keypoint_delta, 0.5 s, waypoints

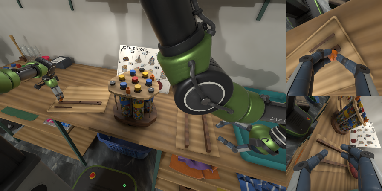R 302 426 290, -62 54 58, -3 -75 66, 32, tips 0 -25 145, 12 24 147, -12 24 147. L -538 544 637, 7 100 -6, -73 9 68, 10, tips 0 13 144, 12 -15 146, -12 -14 146. Base. Camera 604, 0 64 77, 100 0 0

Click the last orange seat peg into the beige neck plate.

R500500500500497503500503497t500500500i500500500m500500500 L633375503508500493483502498t500471483i500526487m500526487 B500500500
